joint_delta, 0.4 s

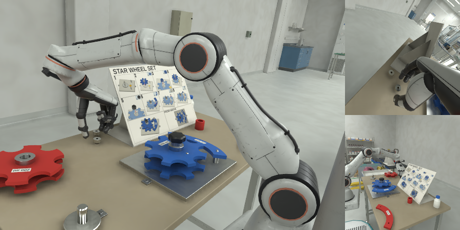R joints -22 37 68 -68 103 77, 706 118 54, 0 0 -100, 16 -99 0, 55, tips 21 28 177, 34 104 178, 9 104 177, -14 57 94, -30 55 84. Torso joints 384. Base. Camera -102 565 447, 66 -68 -33, -69 -71 10

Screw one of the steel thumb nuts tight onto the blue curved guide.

R502491518506480513501t499500500i500501500m500499500r500500499l500500500 B500500500
